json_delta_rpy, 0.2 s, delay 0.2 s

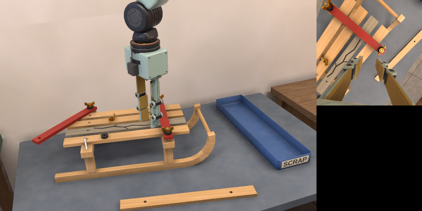R 681 253 224, 1 1 -100, -100 -2 -1, 48. Base. Camera -97 773 764, 72 -52 -47, -61 -79 -5

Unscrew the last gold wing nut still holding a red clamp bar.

{"arm": {"position": {"x": -13.0, "y": -13.7, "z": 0.1}, "rotation": {"roll": -0.2, "pitch": 0.3, "yaw": -10.1}}}
